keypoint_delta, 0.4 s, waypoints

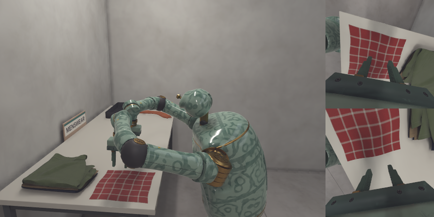R -180 518 1189, -9 100 0, -99 -9 9, 45. L -194 516 986, -8 100 1, -99 -8 10, 45. Base. Camera 1436, 0 25 97, 100 0 0

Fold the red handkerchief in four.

R500500500 L500500500 B494530502
